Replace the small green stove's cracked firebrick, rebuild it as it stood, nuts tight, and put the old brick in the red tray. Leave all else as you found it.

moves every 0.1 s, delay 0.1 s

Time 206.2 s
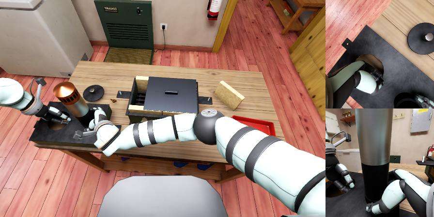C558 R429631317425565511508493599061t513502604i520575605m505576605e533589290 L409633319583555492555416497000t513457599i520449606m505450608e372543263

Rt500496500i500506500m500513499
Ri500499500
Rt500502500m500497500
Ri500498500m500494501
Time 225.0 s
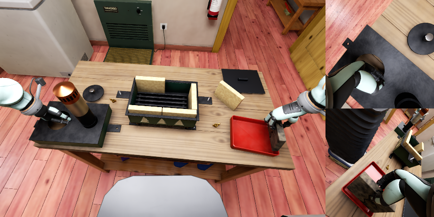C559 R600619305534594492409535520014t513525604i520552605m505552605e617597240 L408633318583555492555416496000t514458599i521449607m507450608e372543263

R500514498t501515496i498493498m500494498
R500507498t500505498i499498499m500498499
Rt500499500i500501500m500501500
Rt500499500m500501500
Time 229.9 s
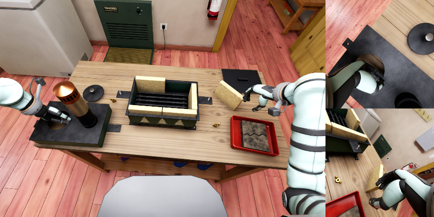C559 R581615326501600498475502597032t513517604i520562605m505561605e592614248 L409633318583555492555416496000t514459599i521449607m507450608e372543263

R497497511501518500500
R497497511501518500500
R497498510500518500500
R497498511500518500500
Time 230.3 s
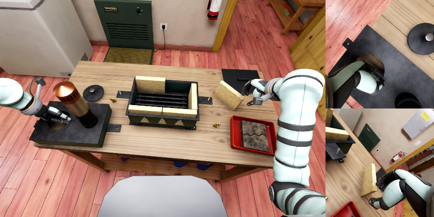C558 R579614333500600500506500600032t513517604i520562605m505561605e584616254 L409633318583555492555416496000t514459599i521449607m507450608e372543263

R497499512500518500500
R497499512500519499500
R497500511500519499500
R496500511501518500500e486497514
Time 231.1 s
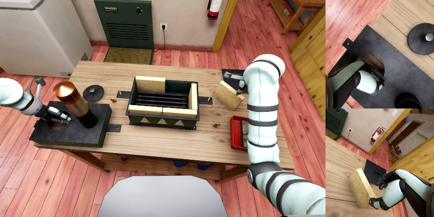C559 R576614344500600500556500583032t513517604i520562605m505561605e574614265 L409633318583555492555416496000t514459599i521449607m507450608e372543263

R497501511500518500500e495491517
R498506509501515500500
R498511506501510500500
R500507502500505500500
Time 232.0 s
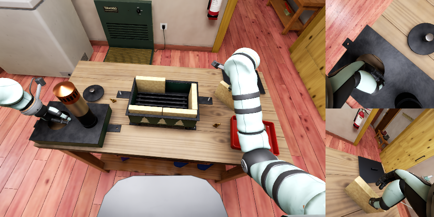C559 R574619350500600500579500562032t513517604i520562605m505561605e571611272 L409633318583555492555416496000t514459599i521449607m507450608e372543262

R500514500500499500500
R501516500
R502515500501499500500
R501509499
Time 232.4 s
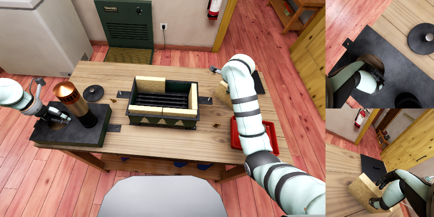C559 R574626350500600500578500563032t513517604i520562605m505561605e574612269 L409633318583555492555416496000t514459599i521449607m507450608e372543262

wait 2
Rt500503500i500498500m500498500
Rt500505500i500495500m500495500
hold
Rt500504500i500495500m500495500
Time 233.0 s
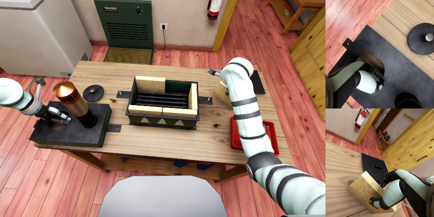C559 R574627350500600500578500563026t513520604i520559605m505558605e574612269 L409633318583555492555416496000t514459599i521449607m507450608e372543262

Rt500503500i500495500m500495500
Rt500503500i500495500m500495500
Rt500503500i500495500m500495500
Rt500504500i500495500m500497500
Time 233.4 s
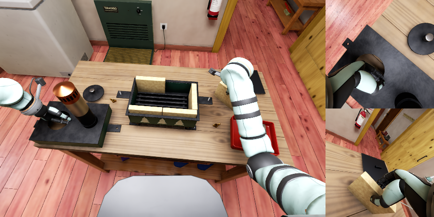C559 R574627350500600500578500563018t513523604i520554605m505554605e574612269 L409633318583555492555416496000t514459599i521449607m507450608e372543262

Rt500503499i500499499m500499499
Rt501511497i499496498m500496498
Rt501517494i498493497m499493496
Rt502517494i498491497m499492496
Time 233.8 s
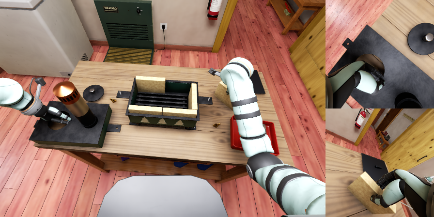C559 R574627350500600500578500563014t513525604i520552605m505552605e574612269 L409633318583555492555416496000t514459599i521449607m507450608e372543262

Rt502517494m499491496
R501493498i499490497
R501485498
R500471499e491494512
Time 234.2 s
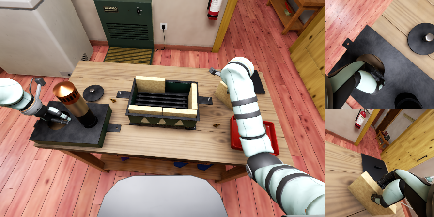C559 R573624350500600500578500563014t513525604i520552605m505552605e573612269 L409633318583555492555416496000t514459599i521449607m507450608e372543262

R497458499e484492518
R486454500500496500500e476490521
R475456500500492500500e471489521
R469457500500490500500
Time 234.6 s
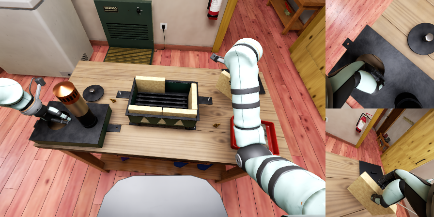C559 R569609350500600500575500566014t513525604i520552605m505552605e566610275 L409633318583555492555416496000t514459599i521449607m507450608e372543262

R466458500500489500500
R464459500500489500500e469482519
R463462500500489500500e475480518
R464470500500487500500e482483514
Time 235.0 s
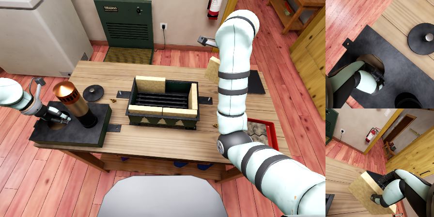C559 R553591351500600500563500578014t513525604i520552605m505552605e552603283 L409633318583555492555416496000t514459599i521449607m507450608e372543262

R466479500500485500500e487488509
R468487500500484500500t500517494m500492497e494492507
R469492500500483501500e503494506
R470495500500482501500e509495507
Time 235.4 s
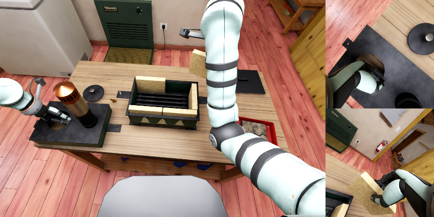C559 R536584352501600500540500592014t512526604i520552605m505552605e546597288 L409633318583555492555416496000t514459599i521449607m507450608e372543262

R469498500500481501500e512495508
R469500500500481501500e517494509
R472500500500483501500e522491512
R482505499500489501500e526492510
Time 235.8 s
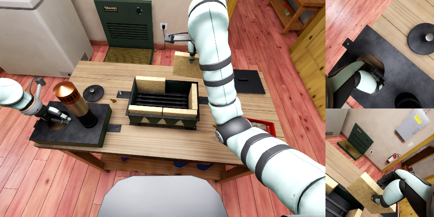C559 R523584352501600500516500599014t512526604i520552605m505552605e550596290 L409633318583555492555416496000t514459599i521449607m507450608e372543262

R493510498500495501500e526495506
R499506498500498501500e517497503
hold
Rt503516495m500490496
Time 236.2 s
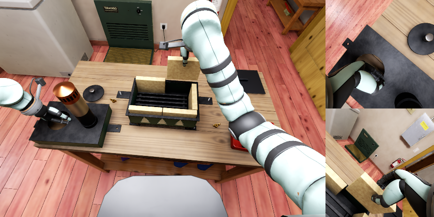C559 R519588352500600500509500600014t512526604i520552605m505552605e559594293 L409633318583555492555416496000t514459599i521449607m507450608e372543262

hold
hold
hold
hold
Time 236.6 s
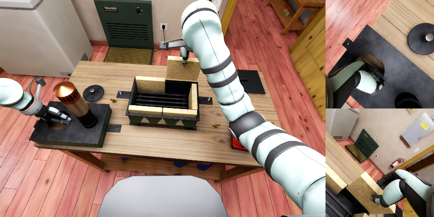C559 R519588352500600500509500600014t513525604i520551605m506551605e559594293 L409633318583555492555416496000t514459599i520449607m507450608e372543262

R502497498
hold
hold
R501498499
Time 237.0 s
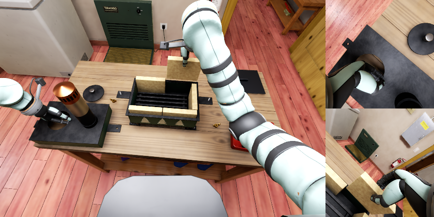C559 R520588352500600500509500600014t513525604i520551605m506551605e560594293 L409633318583555492555416496000t514459599i520449607m507450608e372543262

R501499499499499499500
R501501500498497499500e509494505
R501502500499497499500
R502501500499497499500e512493505
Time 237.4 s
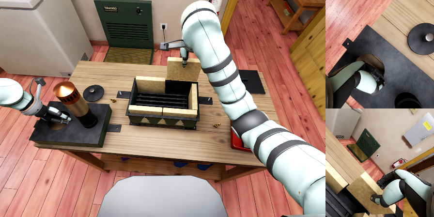C559 R519590353502600498506501600014t513525604i520551605m506551605e562592294 L409633318583555492555416496000t514459599i520449607m507450608e372543262

R501501500
R501501499
R501502498500500500500
R501502498
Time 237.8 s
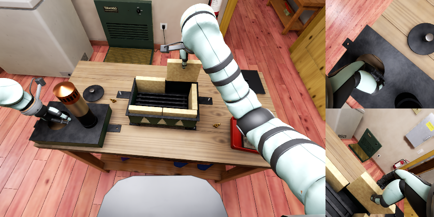C559 R519592353502600498504502600014t513525604i520551605m506551605e564592294 L409633318583555492555416496000t514459599i520449607m507450608e372543262

R501502497499500500500
R500501497498500500500
R499501497
R500501497498500500500
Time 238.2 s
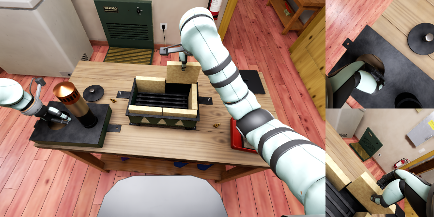C559 R519594353503600496504504600014t513525604i520551605m506551605e564592294 L409633318583555492555416496000t514459599i520449607m507450608e372543262

R500502497498500501500
R499502497498500501500
R500501497
R501501498
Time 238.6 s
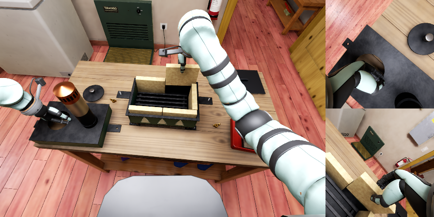C559 R518596352502600493504507600014t513525604i520551605m506551605e564593293 L409633318583555492555416496000t514459599i520449607m507450608e372543262

R501502498
R501502498
R501502498
R501502498
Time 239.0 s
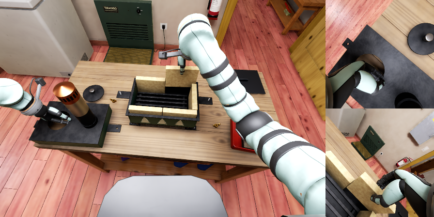C559 R518598352502600493504507600014t513525604i520551605m506551605e564594293 L409633318583555492555416496000t514459599i520449607m507450608e372543262

hold
Lt500496498i499509497
hold
hold
R502502498502502500500
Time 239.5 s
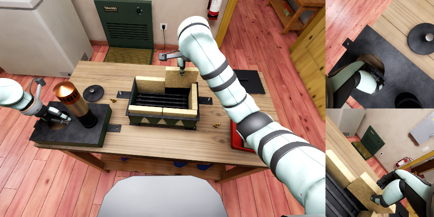C559 R518599352502600493504507600014t513525604i520551605m506551605e565594292 L409633318583555492555416496000t514459599i522449607m507450608e372543262

R503508498505503499500
R503510498506503499500
R503510498505502500500t501518494i499492497m499492496
R502512498504501500500
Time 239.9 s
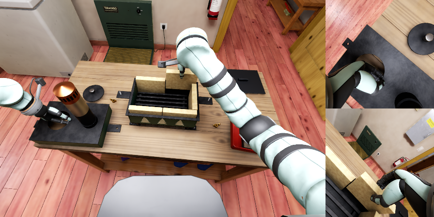C559 R519604352503600500508500600014t513525604i520551605m506551605e568597290 L409633318583555492555416496000t514459599i522449607m507450608e372543262

R501513498503500500500
R501512498502500500500
R502511498502500500500
R502508498
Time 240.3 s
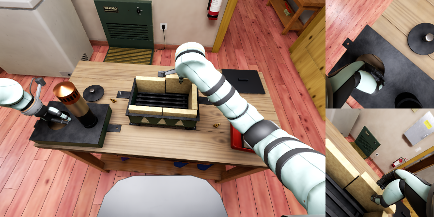C559 R519610352503600503508497600014t513525604i520551605m505551605e571598288 L409633318583555492555416496000t514459599i522449607m507450608e372543262

R501507499500500500500
R501506501497500501500
R501504502494500501500
R501501501
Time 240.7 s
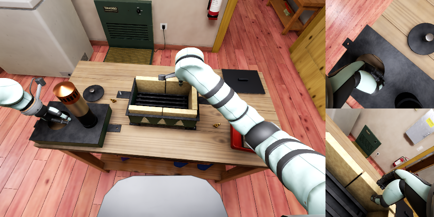C559 R519615353503600499508501600014t513525604i520551605m505551605e571599287 L409633318583555492555416496000t514458599i522449607m507450608e372543262

R502498500498500500500
R502497500
hold
R501497499
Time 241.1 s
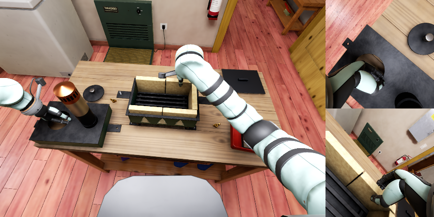C558 R519615353503600497508503600014t513525604i520551605m505551605e570599288 L409633318583555492555416496000t514459599i522449607m507450608e372543263

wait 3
R501498499t502516495i499494498m500493497
Rt501507498i499497499m500497499
Rt500499500i500501500m500501500
Rt500499500i500501500
Rt500499500i500502500m500502500
Rt500498500i500502500m500502500 Lt501496499i497510497
Rt500496500i500505500m500505500
Rt500493500i500507500m500508500
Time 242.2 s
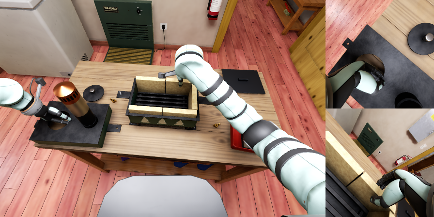C559 R519615353503600497508503600019t512522604i520553605m505553605e570599288 L409633318583555492555416496000t514459599i521449607m507450608e372543263

Rt501493500i500507500
Rt500498500
Rm500502500
R502488499t500502500
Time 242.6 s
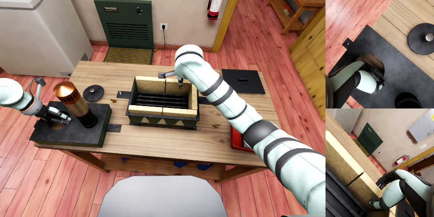C559 R519615353503600497508503600033t513515604i520561605m505561605e570599288 L409633318583555492555416496000t514459600i521449607m507450608e372543262

R503475500
R508471501
R517474504501500501500
R530482509
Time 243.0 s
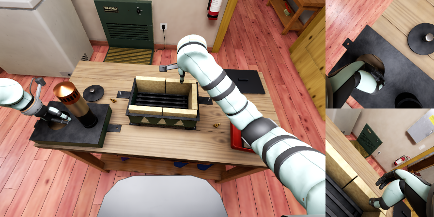C559 R520607353503600497508503600032t513517604i520561605m505562605e569597289 L409633318583555492555416496000t514459600i521449607m507450608e372543262

R542493512
R548499514
R549500514
R549500514
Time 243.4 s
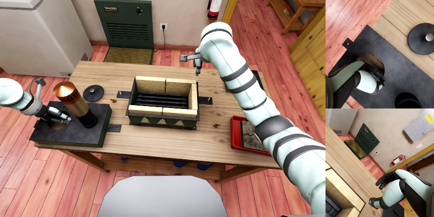C559 R539603360502600498508502600032t513517604i520561605m505562605e583594288 L409633318583555492555416496000t514459600i521449607m507450608e372543262

R549500515501501501500t500502500i500499500m500498500
R548504515i500500501m500499500
R547508514t500508499i500497500m500497499
R546512513501500500500t500502500m500498500
